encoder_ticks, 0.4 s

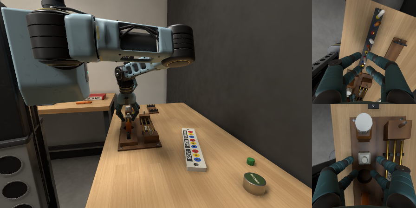R joints 90 10 -106 119 -106 66 -51, 290 80 64, 7 22 -97, 96 -28 0, 49, tips 19 -30 131, 19 35 131, -19 22 131, -19 -22 131. L joints 115 86 -113 121 -88 90 35, 384 361 150, 0 0 -100, 100 0 0, 10, tips 19 13 131, 19 -13 130, -19 -13 131, -19 13 131. Torso joints 672. Base. Camera 105 -625 309, 42 87 -25, 90 -43 -1
3077,2164,846,3401,841,2795,1463,49,19,-30,131,19,35,131,-19,22,131,-19,-22,131,3355,3029,758,3425,1045,3077,2442,10,19,13,131,19,-13,130,-19,-13,131,-19,13,131,672,0,0,2048

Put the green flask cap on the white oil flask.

3123,2333,857,3450,933,2819,1391,48,19,-33,131,19,32,131,-19,31,131,-19,-32,131,3354,3028,758,3426,1045,3076,2444,10,19,13,131,19,-13,130,-19,-13,131,-19,12,131,673,0,0,2048
